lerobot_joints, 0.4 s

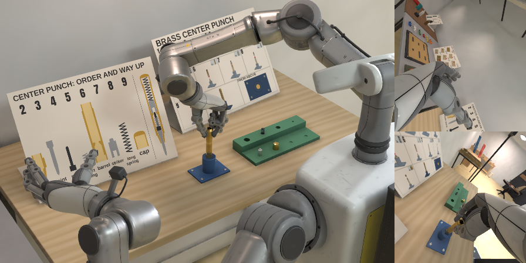R joints 116 22 -110 69 -67 103 -27, 590 -11 134, 0 0 -100, -9 -100 0, 7, tips 17 40 133, 27 63 135, 6 62 134, -11 47 60. L joints -16 54 73 138 -115 67 -63, 398 493 362, 91 -40 7, -41 -91 13, 104, tips 9 10 133, 25 -112 135, 6 -113 135, -11 -113 131. Torso joints 641. Base. Camera -581 886 1072, 68 -50 -54, -59 -80 -1
{"right_j1.pos": 116.1, "right_j2.pos": 21.9, "right_j3.pos": -109.6, "right_j4.pos": 69.3, "right_j5.pos": -67.5, "right_j6.pos": 102.6, "right_j7.pos": -27.3, "right_grip.pos": 7, "right_thumb_x.pos": 16.8, "right_thumb_y.pos": 39.6, "right_thumb_z.pos": 133.0, "right_index_x.pos": 26.6, "right_index_y.pos": 62.8, "right_index_z.pos": 135.0, "right_middle_x.pos": 6.0, "right_middle_y.pos": 62.5, "right_middle_z.pos": 133.9, "right_ring_x.pos": -10.8, "right_ring_y.pos": 46.9, "right_ring_z.pos": 60.2, "left_j1.pos": -16.1, "left_j2.pos": 53.8, "left_j3.pos": 72.8, "left_j4.pos": 137.7, "left_j5.pos": -115.3, "left_j6.pos": 66.7, "left_j7.pos": -63.5, "left_grip.pos": 100, "left_thumb_x.pos": 8.8, "left_thumb_y.pos": 9.9, "left_thumb_z.pos": 133.1, "left_index_x.pos": 24.9, "left_index_y.pos": -112.5, "left_index_z.pos": 134.8, "left_middle_x.pos": 6.5, "left_middle_y.pos": -112.5, "left_middle_z.pos": 135.3, "left_ring_x.pos": -11.4, "left_ring_y.pos": -113.3, "left_ring_z.pos": 131.3, "t1.pos": 641.4, "forward.pos": 0.0, "left.pos": 0.0, "turn_left.pos": 0.0}

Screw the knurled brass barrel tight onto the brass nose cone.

{"right_j1.pos": 110.3, "right_j2.pos": 20.3, "right_j3.pos": -114.8, "right_j4.pos": 52.9, "right_j5.pos": -41.1, "right_j6.pos": 109.4, "right_j7.pos": 9.3, "right_grip.pos": 0, "right_thumb_x.pos": 16.9, "right_thumb_y.pos": 58.6, "right_thumb_z.pos": 126.0, "right_index_x.pos": 23.6, "right_index_y.pos": 50.8, "right_index_z.pos": 131.0, "right_middle_x.pos": 6.0, "right_middle_y.pos": 54.5, "right_middle_z.pos": 130.9, "right_ring_x.pos": -10.8, "right_ring_y.pos": 47.0, "right_ring_z.pos": 60.2, "left_j1.pos": -16.0, "left_j2.pos": 53.9, "left_j3.pos": 72.9, "left_j4.pos": 137.6, "left_j5.pos": -115.1, "left_j6.pos": 66.7, "left_j7.pos": -63.5, "left_grip.pos": 100, "left_thumb_x.pos": 8.8, "left_thumb_y.pos": 9.9, "left_thumb_z.pos": 133.1, "left_index_x.pos": 24.9, "left_index_y.pos": -112.5, "left_index_z.pos": 134.8, "left_middle_x.pos": 6.5, "left_middle_y.pos": -112.5, "left_middle_z.pos": 135.3, "left_ring_x.pos": -11.4, "left_ring_y.pos": -113.3, "left_ring_z.pos": 131.3, "t1.pos": 640.8, "forward.pos": 0.0, "left.pos": 0.1, "turn_left.pos": 0.0}
